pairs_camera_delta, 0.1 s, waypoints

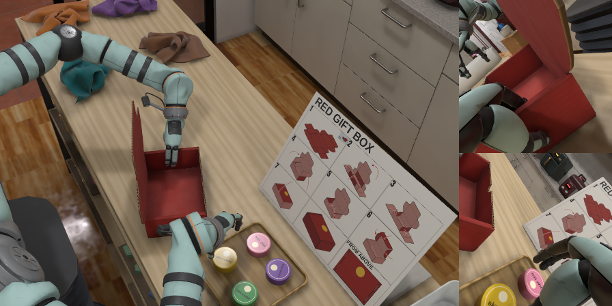R -15 189 1117, 6 61 79, 57 -67 48, 73, tips 13 -3 104, 18 82 106, 4 82 106. L -160 21 1359, -15 78 61, -18 -62 76, 3, tips 11 -32 103, 17 -48 105, 4 -49 105. Base. Camera 1897, 0 -68 -74

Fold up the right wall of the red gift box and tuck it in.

R: position x=+0 y=+0 z=+0 rotation rx=+0.5 ry=-0.1 rz=+0.2 grip=-1 index index_x=+0 index_y=+0 index_z=+0 middle middle_x=+0 middle_y=+0 middle_z=+0 | L: position x=+0 y=-1 z=+1 rotation rx=+0.5 ry=+2.2 rz=+2.5 grip=-3 thumb thumb_x=+0 thumb_y=-3 thumb_z=-1 index index_x=+0 index_y=+2 index_z=-1 middle middle_x=+0 middle_y=+1 middle_z=-1 | base forward=+0 left=+0 turn_left=+0.0
